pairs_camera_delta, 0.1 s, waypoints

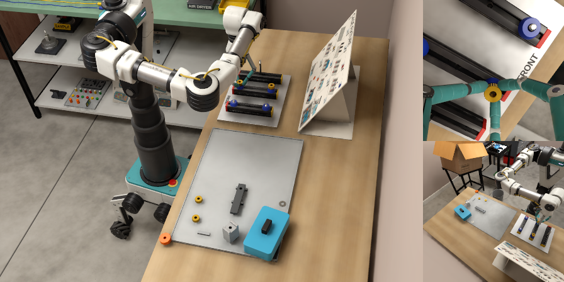R 109 -226 2004, 9 68 72, -96 -14 25, 18, tips 0 -15 198, 13 5 198, -13 10 199. Base. Camera 1375, -9 -68 -72

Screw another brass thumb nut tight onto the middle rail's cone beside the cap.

position x=+0 y=-2 z=+1 rotation rx=+0.3 ry=+1.6 rz=+1.7 grip=+10 thumb thumb_x=+1 thumb_y=+25 thumb_z=-10 index index_x=-39 index_y=-5 index_z=-17 middle middle_x=+26 middle_y=-34 middle_z=-18 | base forward=+0 left=+1 turn_left=+0.0
